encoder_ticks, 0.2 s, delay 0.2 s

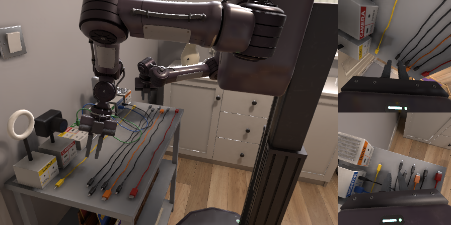R joints 16 31 -40 97 59 -101 46, 489 -305 79, 15 -39 -91, -93 -36 0, 18. L joints 96 17 -130 88 -73 -6 96, 495 210 88, 9 41 -91, -90 -36 -25, 18. Torso joints 784. Base. Camera 125 759 567, 19 -87 -45, -97 -24 5
2227,2402,1594,3151,2714,896,2573,18,3137,2240,573,3045,1217,1977,3137,18,784,0,0,2048

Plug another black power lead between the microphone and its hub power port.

2241,2399,1606,3062,2757,869,2675,18,3059,2085,473,2872,1128,2035,2927,18,784,0,0,2048
